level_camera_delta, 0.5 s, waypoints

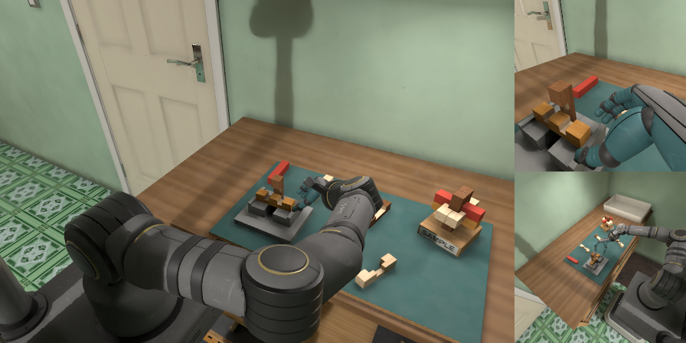R 77 550 649, -65 72 23, 33 -1 94, 47, tips 13 10 105, 18 69 106, 3 69 105. Base. Camera 1462, -2 58 81, 100 4 0

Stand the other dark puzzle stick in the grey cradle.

R531495483478438463501t500500500i500500500m500500500
